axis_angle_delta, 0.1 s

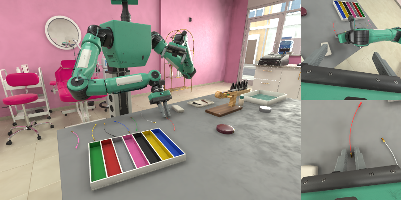R 587 -149 16, 55 -12 -83, -24 -97 -2, 18. L 461 37 283, 31 -76 -58, -79 -54 30, 110. Camera 1074 -680 313, -72 63 -29, 66 75 -2

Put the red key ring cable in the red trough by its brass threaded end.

right position: 0.0 0.0 0.0; rotation: 0.41 0.87 -0.28 0.2
left position: 0.0 0.0 0.0
